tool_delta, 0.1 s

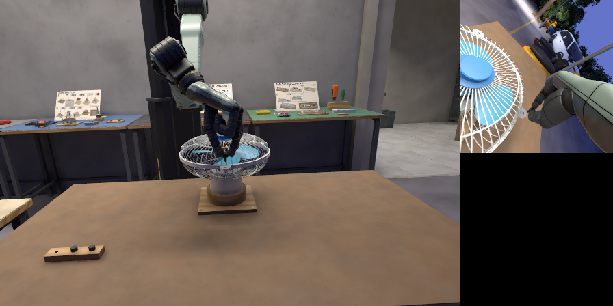R -18 181 625, 1 96 -26, 99 -5 -13, 0, tips 20 43 149, 22 70 150, 8 54 76, -14 52 67. Base. Camera 390, -1 29 96, 100 4 0

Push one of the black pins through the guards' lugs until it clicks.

R503499511t502516495i502483494m500499500r500500500 B500500500
